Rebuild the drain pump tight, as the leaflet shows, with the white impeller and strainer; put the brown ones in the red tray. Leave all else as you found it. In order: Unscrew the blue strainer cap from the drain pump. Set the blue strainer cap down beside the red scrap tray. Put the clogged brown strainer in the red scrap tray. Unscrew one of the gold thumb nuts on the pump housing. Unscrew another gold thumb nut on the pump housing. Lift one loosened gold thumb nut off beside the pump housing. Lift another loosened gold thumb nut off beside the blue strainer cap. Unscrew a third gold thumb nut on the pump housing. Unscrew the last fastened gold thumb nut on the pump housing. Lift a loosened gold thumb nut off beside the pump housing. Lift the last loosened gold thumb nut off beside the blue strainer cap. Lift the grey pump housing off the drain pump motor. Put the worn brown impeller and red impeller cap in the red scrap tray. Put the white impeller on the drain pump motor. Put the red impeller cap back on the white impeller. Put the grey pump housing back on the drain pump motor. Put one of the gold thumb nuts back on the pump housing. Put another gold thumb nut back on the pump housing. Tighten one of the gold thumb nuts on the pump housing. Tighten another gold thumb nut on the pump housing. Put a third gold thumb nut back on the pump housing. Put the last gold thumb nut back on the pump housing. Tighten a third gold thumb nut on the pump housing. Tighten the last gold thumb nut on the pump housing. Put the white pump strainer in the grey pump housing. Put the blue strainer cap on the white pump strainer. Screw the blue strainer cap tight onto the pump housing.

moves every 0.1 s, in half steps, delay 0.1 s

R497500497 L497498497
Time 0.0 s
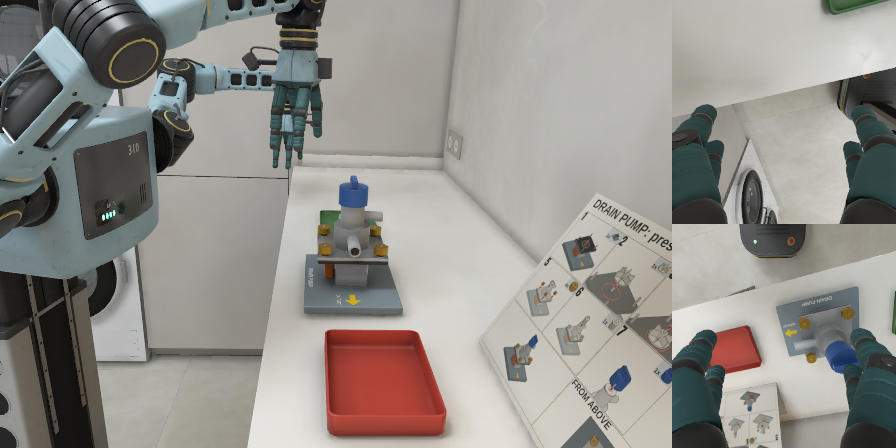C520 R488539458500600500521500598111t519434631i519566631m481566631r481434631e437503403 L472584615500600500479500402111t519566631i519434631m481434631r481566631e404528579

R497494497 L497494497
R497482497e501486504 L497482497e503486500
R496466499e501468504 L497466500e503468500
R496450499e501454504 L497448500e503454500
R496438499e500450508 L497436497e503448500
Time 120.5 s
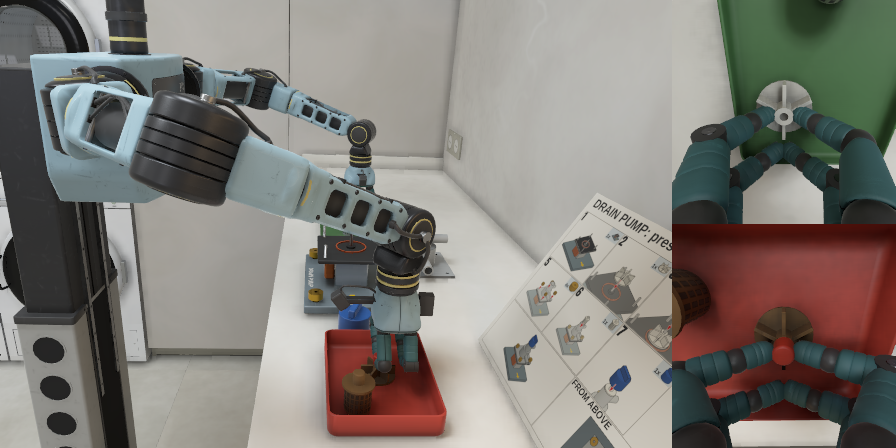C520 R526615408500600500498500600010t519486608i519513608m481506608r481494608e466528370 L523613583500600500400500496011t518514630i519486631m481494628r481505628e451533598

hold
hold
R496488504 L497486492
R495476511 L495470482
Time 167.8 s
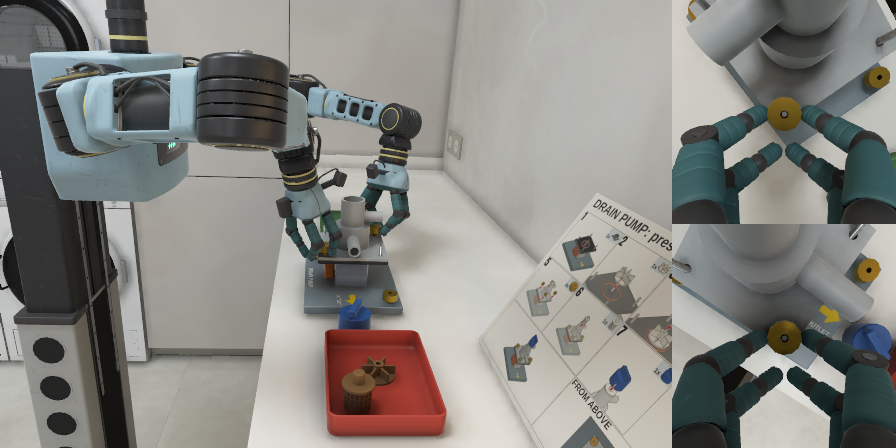C520 R496592465521597515559500419027t518479631i519522631m481510627r481491627e477519384 L529593499485597479418500558025t519521630i519480631m481491627r481509627e481534563

R512500511m500509503r500490503 L487498488
R523500519500498500500 L483498475
R515500525 L491498472
R495500523m500502501r500498501 L508500480
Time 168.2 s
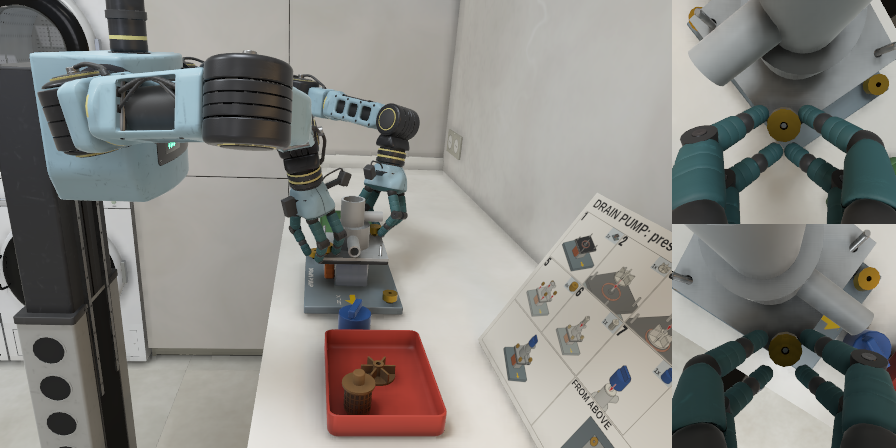C520 R499593468520597515560500420026t518479631i519521631m481519630r481481630e479519387 L527593496485597479418500558024t519519630i519479631m481492626r481508627e482534562

R462500499m500502501r500498501 L530500512t500501500m500493502r500508502
R446498473 L536498543500500500500m500491503r500510503
R464500451 L517498558
R499500452 L484498548t498492499
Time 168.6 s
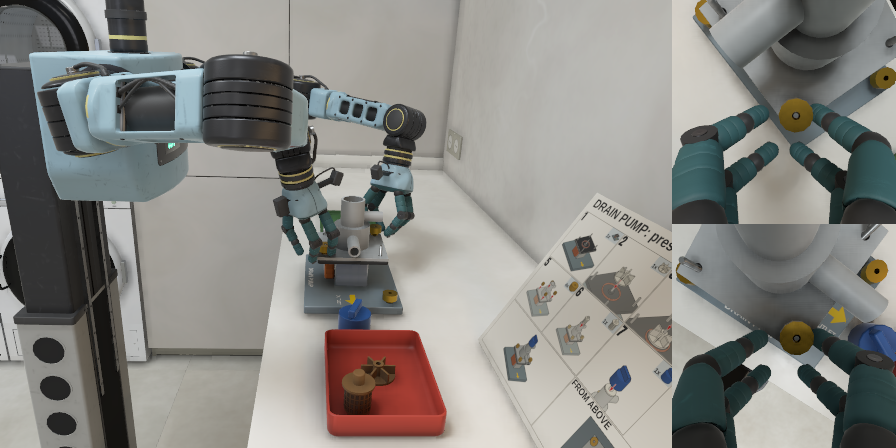C520 R494593466521597515560500420033t518479631i519529632m481521631r481479631e478519386 L531593499485597479418500558031t520527632i519479631m481486628r481515629e482534561

R538500484i500494499e493496490 L456500508t499494499
R553500520i500498500 L451500467t500499500i500499500m500497501r500502501
R532498545 L478500445t500501500i500501500m500497501r500502501
R499500547t501505499 L510502452i500508499
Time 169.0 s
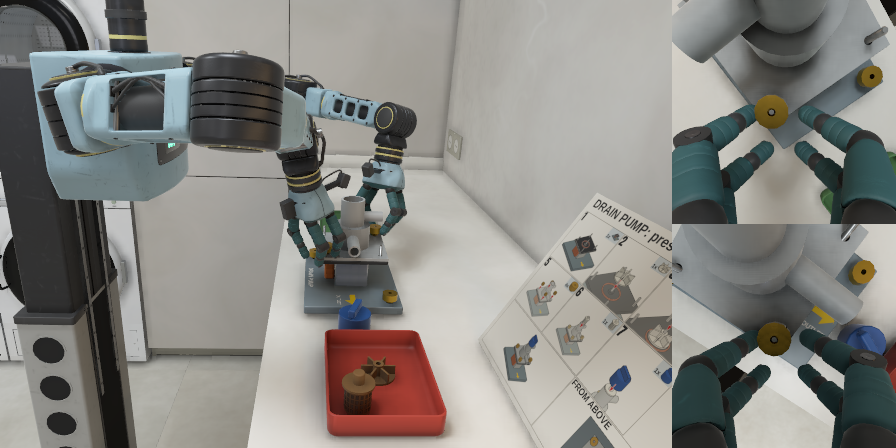C520 R499593465520597516560500420031t518474632i519521631m481521631r481479631e476519382 L526592500486597479418500557032t519520631i519471632m481482630r481518630e480535566

R458500515t501504499 L539500494i500508499
R440498478t500501500 L544498535i500503500m500498501r500502501e507496484
R461498454 L517498555i500501500e493494521
R496500455 L482498547t499492499i500499500r500501500e487496540
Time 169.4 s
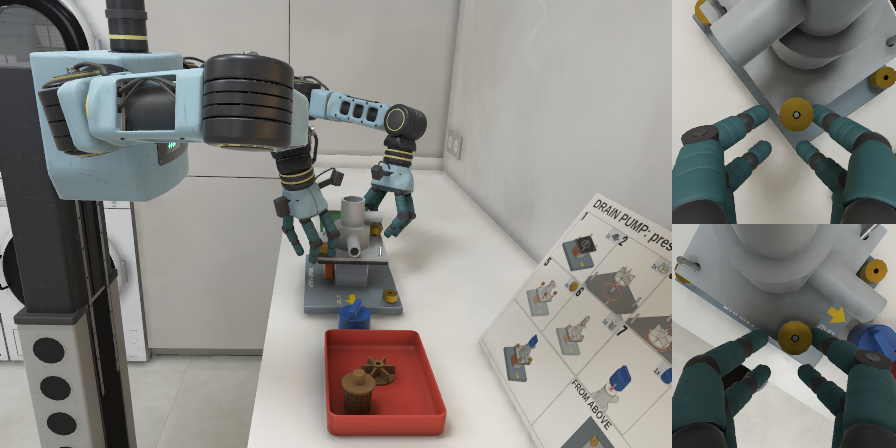C520 R493593465521597516560500420030t518479631i519525632m481521631r481479631e476519383 L532593500485597479418500558029t519525631i519479631m481480631r481520631e482534562

R539500485 L455498506t500494499e489500531
R556500520 L451498467t500499500r500501500e499502504
R532498545 L479500447e512500470
R498500545 L512502453i500509499
